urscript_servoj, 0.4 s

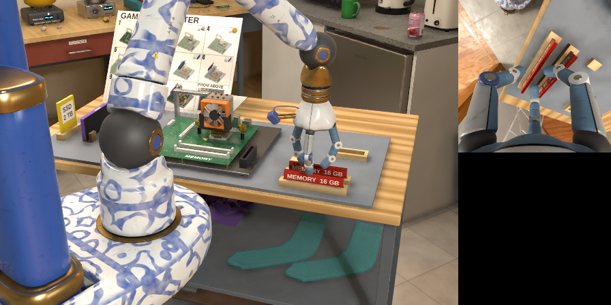R joints -17 26 -44 115 24 48 -61, 442 -131 73, 0 -1 -100, 93 37 -1, 36, tips 0 -26 147, 23 13 146, -22 13 147. Torso joints 567. Base. Camera -520 -761 638, 67 61 -43, 67 -74 -2
servoj([-0.3037, 0.4617, -0.7624, 2.0067, 0.4180, 0.8371, -1.0711])
rq_move(191)
set_thumb([0.000, -0.026, 0.147])
set_index([0.023, 0.013, 0.146])
set_middle([-0.022, 0.013, 0.147])
set_torso([0.567])
set_base([0.000, 0.000, 0.0000])

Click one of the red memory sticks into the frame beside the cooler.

servoj([-0.2700, 0.5052, -0.7250, 2.0021, 0.4585, 0.7999, -1.0978])
set_index([0.023, 0.013, 0.147])
set_middle([-0.023, 0.013, 0.147])
set_base([0.000, 0.000, 0.0007])
